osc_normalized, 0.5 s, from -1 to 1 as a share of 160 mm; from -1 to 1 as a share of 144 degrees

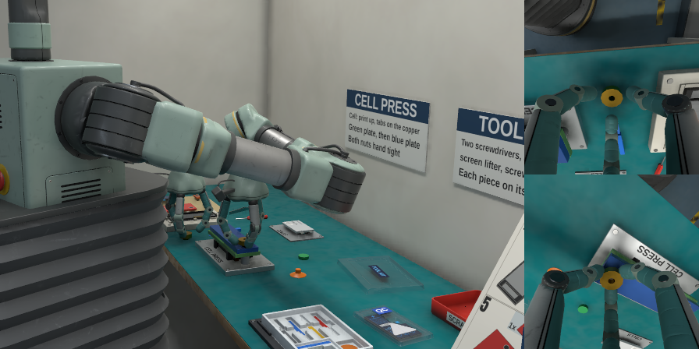R 431 -91 865, 0 0 -100, 38 92 0, 23, tips 0 -19 145, 16 10 145, -18 9 146. L 478 146 828, 1 -1 -100, -1 100 -1, 43, tips 0 30 147, 25 -15 147, -26 -15 147. Base. Camera -510 -985 1290, 73 65 -22, 67 -74 1

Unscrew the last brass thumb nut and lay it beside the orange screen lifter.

[-0.001, 0.002, 0.000, 0.000, 0.001, 0.398, 0.89, 0.000, 0.000, 0.000, 0.000, 0.000, 0.000, 0.000, 0.000, 0.000, 0.001, 0.001, 0.299, -0.013, -0.121, -0.038, -0.32, 0.000, 0.120, 0.001, 0.106, -0.056, 0.001, -0.103, -0.061, 0.001, 0.000, 0.000, 0.000]
